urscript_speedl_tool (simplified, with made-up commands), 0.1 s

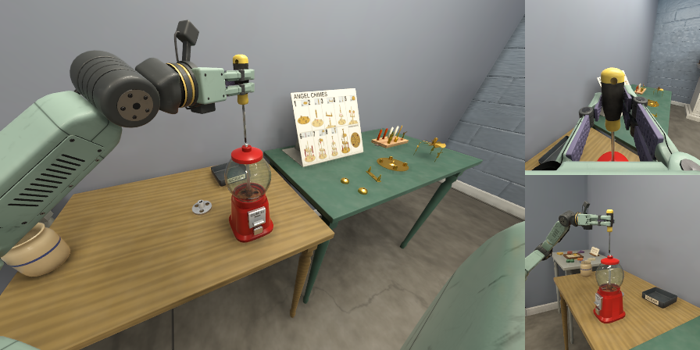R -50 39 451, 54 3 84, 84 1 -54, 30. Base. Camera 521, 0 55 84, 100 0 0

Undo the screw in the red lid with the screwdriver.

speedl(in_tool([0.000, 0.000, 0.000, -0.73, -0.01, -0.01]), a=5)
rq_move(216)
set_base([0.000, 0.000, 0.00])
